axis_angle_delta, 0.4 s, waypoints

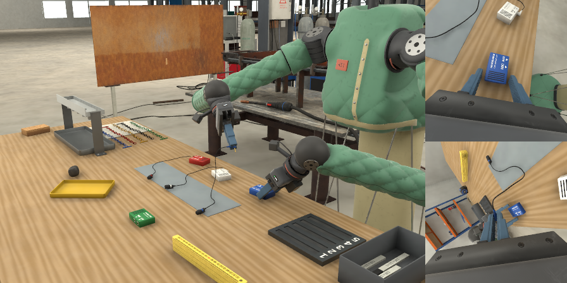R 765 93 993, 22 77 -60, -30 -54 -79, 7. L 718 210 869, 11 -68 -73, -99 -15 0, 58. Camera 1443 1082 1369, -50 -81 -29, -85 53 -2

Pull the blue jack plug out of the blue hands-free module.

right rotation: 0.64 -0.76 0.09 0.1; gripper: 0.0
left position: 0.0 0.1 0.4; rotation: -0.56 0.78 0.27 0.3; gripper: 6.6
